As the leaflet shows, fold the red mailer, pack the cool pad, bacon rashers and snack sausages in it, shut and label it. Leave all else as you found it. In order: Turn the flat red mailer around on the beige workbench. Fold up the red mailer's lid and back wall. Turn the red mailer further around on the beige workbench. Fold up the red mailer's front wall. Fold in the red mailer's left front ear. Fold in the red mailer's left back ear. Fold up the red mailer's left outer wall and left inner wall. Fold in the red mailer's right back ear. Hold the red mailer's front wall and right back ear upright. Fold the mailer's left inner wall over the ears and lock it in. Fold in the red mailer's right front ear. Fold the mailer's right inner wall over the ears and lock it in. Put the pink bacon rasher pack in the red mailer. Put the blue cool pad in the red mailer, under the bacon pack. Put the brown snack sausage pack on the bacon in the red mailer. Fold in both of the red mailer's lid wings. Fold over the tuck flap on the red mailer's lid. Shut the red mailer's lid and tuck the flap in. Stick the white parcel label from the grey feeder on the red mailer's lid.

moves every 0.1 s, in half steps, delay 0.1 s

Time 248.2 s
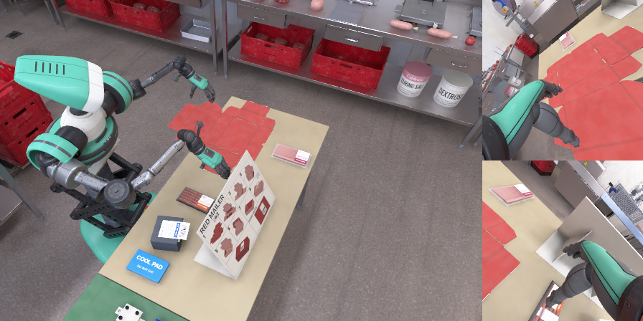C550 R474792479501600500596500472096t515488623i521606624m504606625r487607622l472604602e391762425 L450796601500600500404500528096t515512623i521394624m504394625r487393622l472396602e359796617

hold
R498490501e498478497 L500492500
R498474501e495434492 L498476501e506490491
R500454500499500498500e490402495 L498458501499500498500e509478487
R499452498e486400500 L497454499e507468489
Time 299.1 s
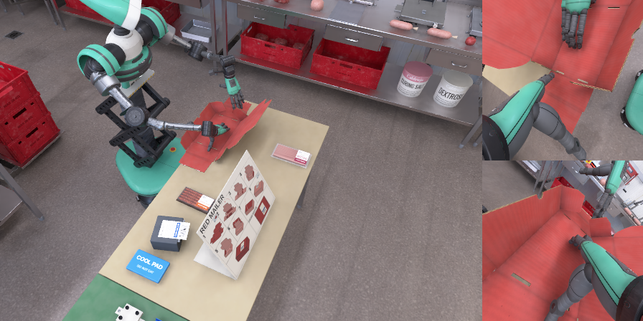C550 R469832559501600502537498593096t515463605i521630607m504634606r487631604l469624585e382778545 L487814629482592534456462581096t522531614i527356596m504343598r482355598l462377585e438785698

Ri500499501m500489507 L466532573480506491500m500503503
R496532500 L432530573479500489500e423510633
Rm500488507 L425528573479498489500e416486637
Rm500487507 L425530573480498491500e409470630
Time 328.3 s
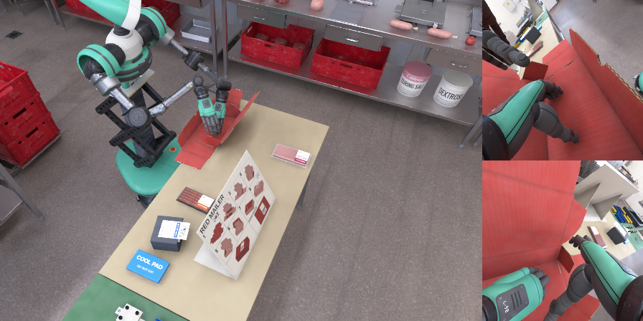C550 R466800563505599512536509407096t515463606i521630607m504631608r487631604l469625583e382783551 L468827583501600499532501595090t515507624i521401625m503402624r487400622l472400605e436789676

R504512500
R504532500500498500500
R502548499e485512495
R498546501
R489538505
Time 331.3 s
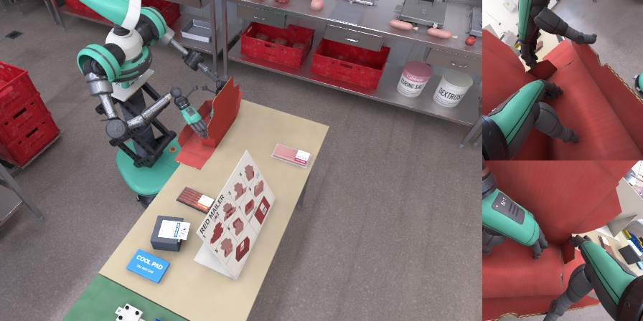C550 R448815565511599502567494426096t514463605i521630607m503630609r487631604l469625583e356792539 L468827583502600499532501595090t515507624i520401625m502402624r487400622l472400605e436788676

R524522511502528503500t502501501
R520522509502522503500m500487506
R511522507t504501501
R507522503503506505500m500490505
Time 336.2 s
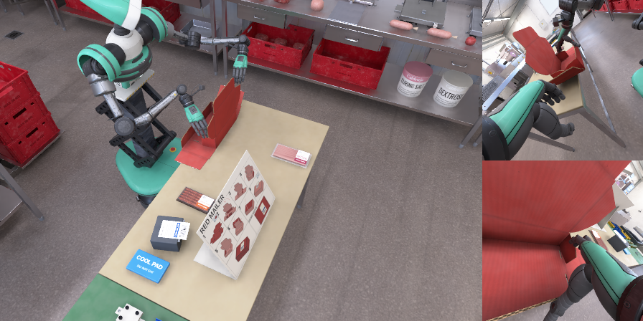C550 R451817567514599495552489415096t515464606i521630607m504632607r487631604l469625583e362794545 L494813657494597475520526594055t515488624i521419625m504418625r487417622l472416609e429785718

Rm501480510 L485518457
Rm501480510
hold
Rt500501500m500479510
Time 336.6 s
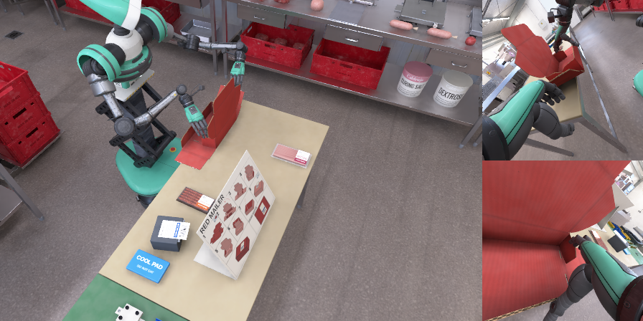C550 R451817567514599495552488415096t515464606i521630607m504632607r487631604l469625583e362794545 L492815652495597475521526594055t515488624i521419625m504418625r487417622l472416609e428787717

hold
L505502497
L507504496
hold
Rt500502502m501478511
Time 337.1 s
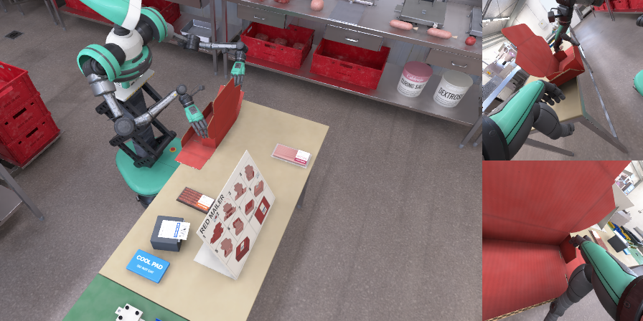C550 R451817567514599495552488415096t515463606i521630607m504631608r487631604l469625583e362794545 L492815652495597475521526594055t515488624i521419625m504418625r487417622l472416609e428787717

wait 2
R502528499 L507494465502506499500
Rm500478510 L508482434504512500500
L502460423506516499500
L490442435509514499500
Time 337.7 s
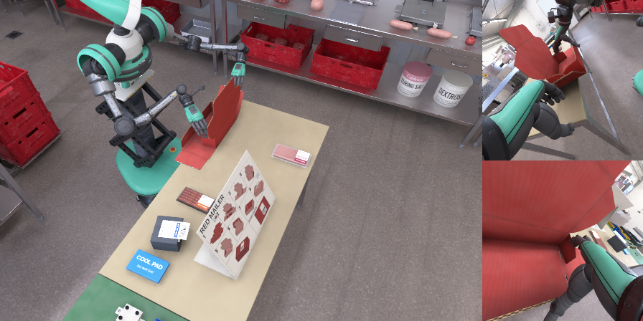C550 R452817567514599495552488415096t515464606i521630607m504631608r487631604l469625583e362794545 L493812644494597477526524594055t515488624i521419625m504418625r487417622l472416609e433785710

Rt501501501 L482436438510514496500
R499526498 L477440434510514496500
Rm501478509 L474452424508514497500
L470462418508510497500
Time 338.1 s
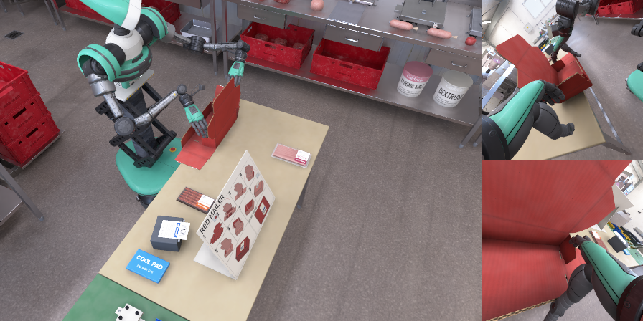C550 R452817567514599495552488415096t515464606i521630607m504631608r487631604l469625583e362794545 L489799632495599484536517592053t515488624i521419625m504423625r487417622l472416609e439782703

R501526502t502501501 L457480402512508497500m500492501
Rm501502499 L454488397516504495500m500495500
R500502500m500517493 L456506407517500494500m500497500
R499506503t501500499m499518492 L459530424521500492500
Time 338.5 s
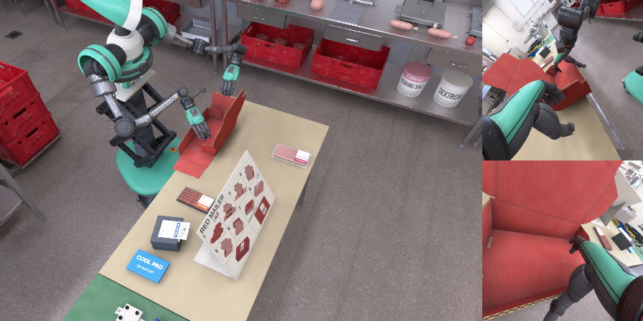C550 R451820567510599500553494415096t515464607i521630607m505615615r487631604l469625583e361795545 L481794613497600492540508591055t515488624i521419625m504418625r487418622l472416609e442780691

R501510502t500499499 L471550443522500491500
R502510499 L481556458522500491500
R501508497m500502499 L489558474519500493500
L494560490515500493500m500500501
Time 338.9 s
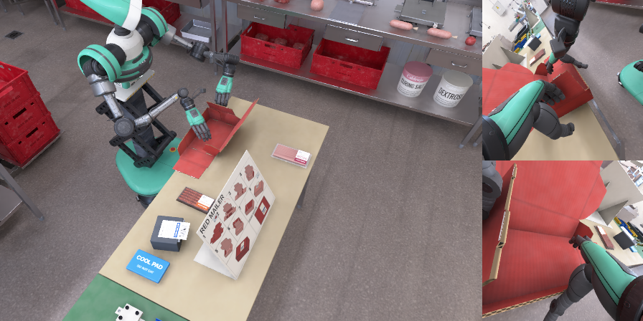C550 R452822567510600501553495415096t515464606i521630607m504629608r487631604l469625583e361795545 L476804603503600508539491592055t515488624i521419625m504417625r487418622l472416609e442781684

L500554504508500495500
L506546513
L505528511
L501512506m500501499
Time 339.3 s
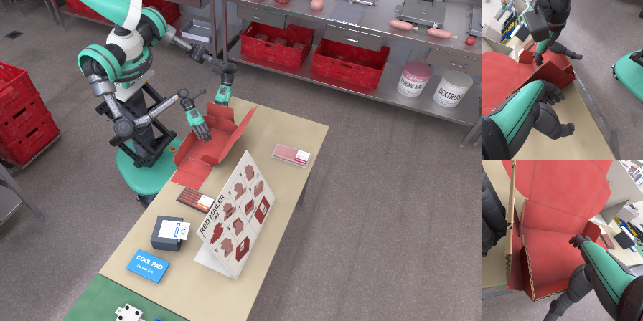C550 R451822567510600501553495415096t515464606i521630607m504630608r487631604l469625583e361795545 L476814603506599513539485591055t515488624i521419625m504417626r487418622l472416609e441783685

hold
hold
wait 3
L497498502
hold
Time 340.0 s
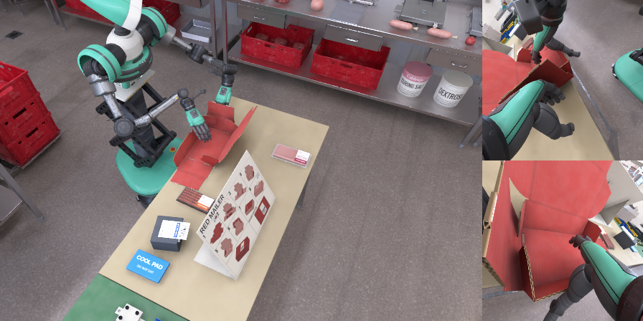C550 R451822567510600500553495415096t515464606i521630607m504630608r487631604l469625583e361795545 L476815604506599513539486591054t515488624i521419625m504419625r487418622l472416609e441783685

Lm500499500
hold
hold
R488494500494494506500 L520466535489490505500t500503500i500496500m500496500r500497500l500497500
R476488492486486511500 L537430567479482508500t500509500i500491500m500490500r500491500l500492499
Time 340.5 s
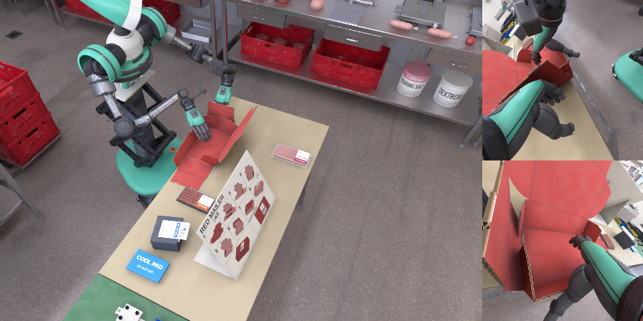C550 R451822567510600500553495415096t515464606i521630607m504630608r487631604l469625583e361795545 L476814604505599513539486591055t515488624i521419625m504418625r487418622l472415609e441783687

R461480449479476501500 L538396561478482507500t500514500i500486500m500486500r500486500l500489497
R453478402478468490500 L522384524484488505500t500514500i500486500m500486500r500487500l500489496
R451478377479460482500e369436400 L503392470490492504500r500491500
R458480385480458479500e369420412 L488416428497494502500m500496500
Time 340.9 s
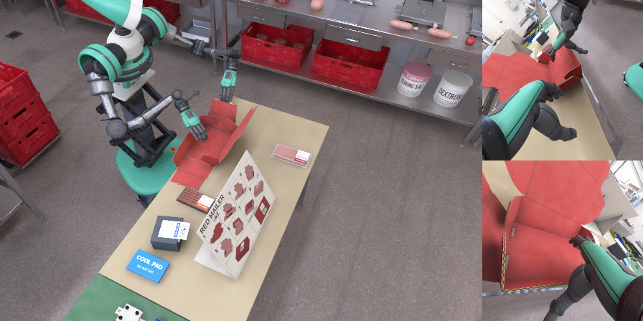C550 R444818553512599487567483428096t515464606i521630607m504630608r487631604l469625583e344787531 L482793613500600499529501596085t515503624i521403626m504403625r487403622l472403606e443779691

R470482410483466480500 L476454397
R481486436488476484500 L467482384503496501500
R491492468494488490500 L464500379
R497498488500496496500 L463510377502496499500
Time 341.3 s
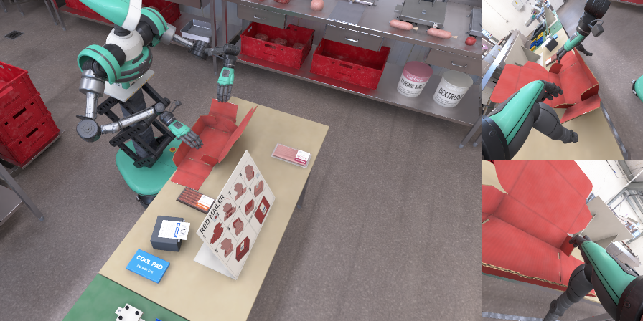C550 R439815536527594481578467447096t515464606i521630607m504630608r487631604l469625583e327775521 L477785592499600500526501597090t515505624i521401625m504401625r487400622l472401605e446774674

L461532381
R499500498500500500500 L460554388501498497500
L463574400
L469582413
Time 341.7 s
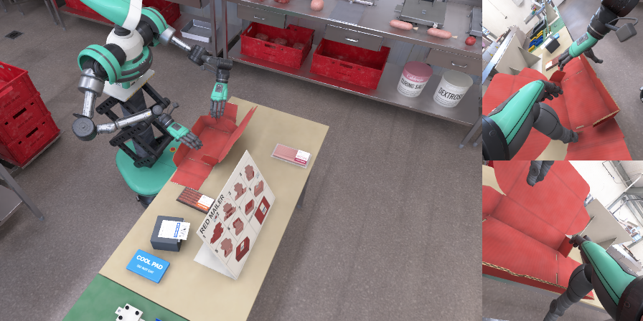C550 R439815535529594481578466448096t515464606i521630607m504630608r487631604l469625583e327775521 L469792568500600501524499597090t515505624i521401625m504401625r487400622l472401605e441773658

R501498502 L478586443
L488584470
L495586489
L496584493
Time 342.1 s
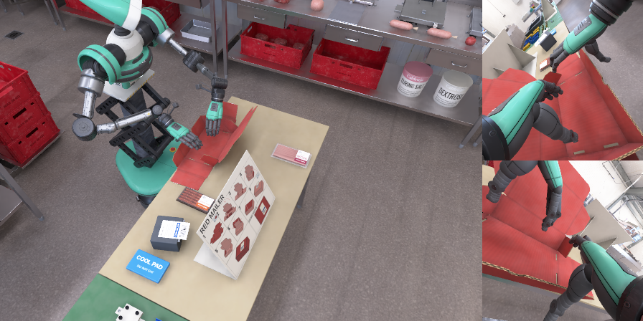C550 R439815535528594481578466448096t515464606i521630607m504630608r487631604l469625583e327775521 L465809557500600501524499597090t515505624i521401625m504401625r487400622l472401605e436776653

L497586495
L497578495e490510499
L499550498e498502501
L501518502
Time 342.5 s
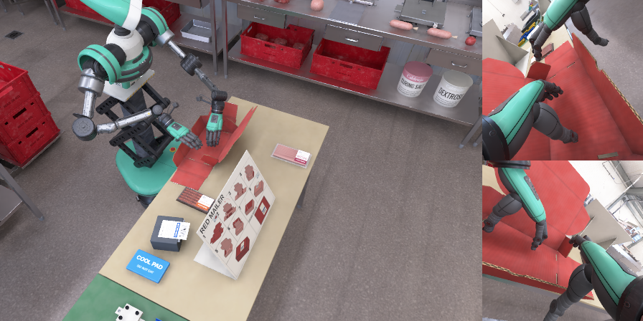C550 R439815535529594481578466448096t515464606i521630607m504630608r487631604l469625583e327775521 L464826556500600501524499597090t515505624i521401625m504401625r487400622l472401605e434779652

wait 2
L500500500
hold
R498498501
R497496502
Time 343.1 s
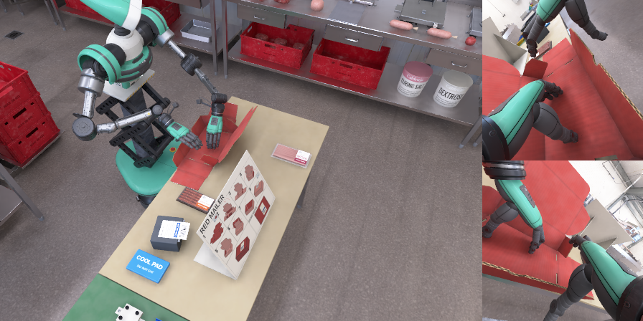C550 R439815535529594481578466448096t515464606i521630607m504630608r487631604l469625583e327775521 L464827556500600500524500597090t515505624i521401625m504400625r487400622l472401605e434779652

Lm500501500
hold
hold
L500506500
L502520499
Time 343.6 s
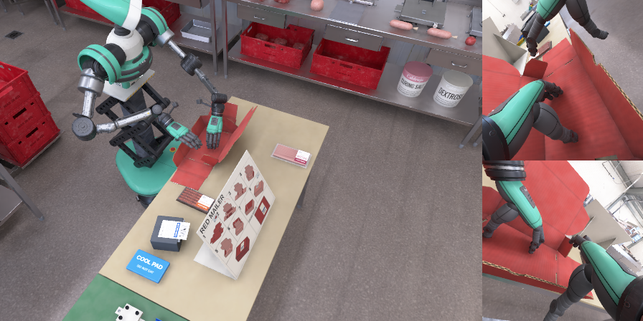C550 R438814536529594481578466448096t515464606i521630607m504630608r487631604l469625583e327775521 L464827556500600500524500597089t515505624i521401625m504401625r487400622l472401605e434779652

L502532499
L501534502m500499501
L503536505
Lt500498501m500496502
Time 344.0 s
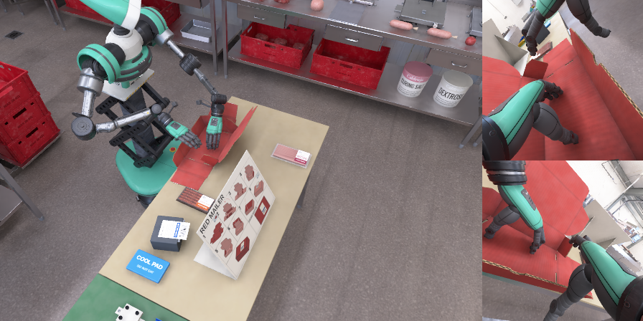C550 R438814536529594481578465448096t515464606i521630607m504630608r487631604l469625583e327775521 L464827555501600498524501597090t515508623i521401625m505404624r487400622l472401605e433779651

Lt500497501
Li501500500m499495503
Lt500496501m499494502
R504492495503504505500 Lt500496501m499493502
R509474492511510514500 L501540506t500495502m499492502
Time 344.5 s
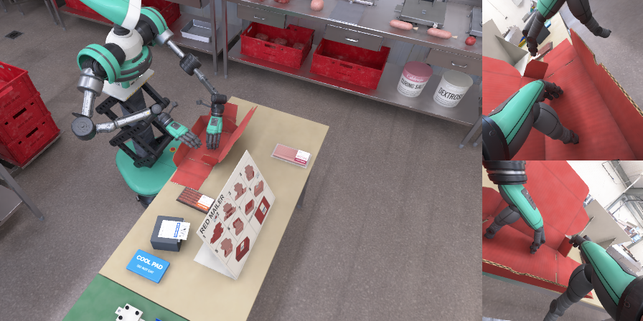C550 R438814536528594481578466448096t515464606i521630607m504630608r487631604l469625583e327775521 L464827555501600498524502597090t515508624i521401625m505404625r487400622l472401605e434779651

R520464490517516520500 L501542506m498492502
R529470489518520522500 Lm498491502
R538480488517524520500 Lt500495501m498490502
R546488487516528518500
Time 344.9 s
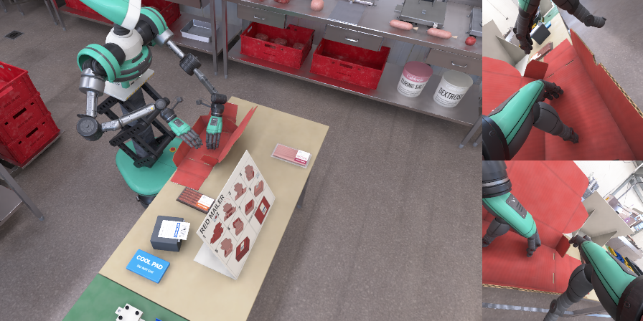C550 R440808535514598489574482436096t515464606i521630607m504630608r487631604l469625583e339777523 L464827555501600497524502597089t515506625i522401625m504404625r487400622l472401605e433779652

R551492487516528514500 L503542505m498489501
R553494486515528512500 Lt500495500
R554494485516530507500 Lm498488501
R559494484515530502500
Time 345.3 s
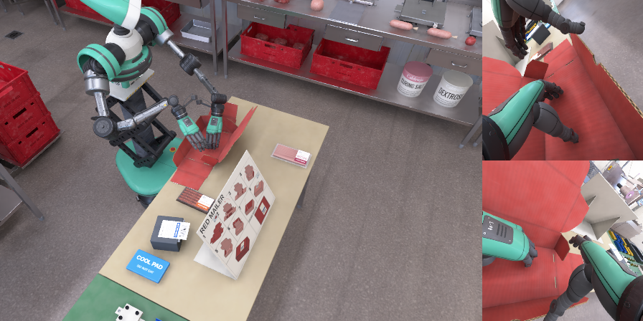C550 R449805534503600499561497421096t515464606i521630607m504630608r487631604l469625583e356780528 L464827555501600497524502597090t515507624i522401625m504403625r487400622l472401605e434779652

R561496485516530499500e564494523 Lt500494501m498487501
R561496485517530497500 Lm497487500
R551504487514526496500 Lm497486500
R527520490508514497500 Lt500494501
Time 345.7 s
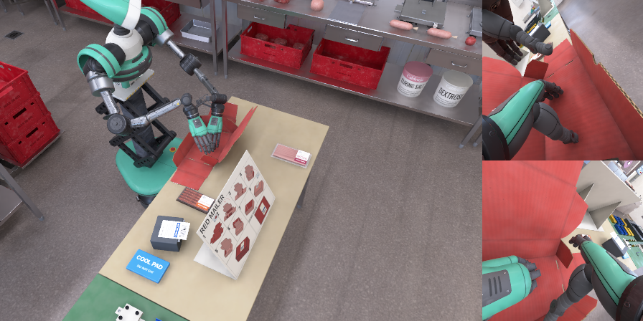C550 R461803532505599510543507410096t515464606i521630607m504630608r487631604l469625583e368779533 L465827555501600497525502597089t515506624i522401625m505403626r487400622l472401605e434779652

R507534496
R496536498 Lm497486499
R490530499 Lm497486499
R479526504 Lt499494502
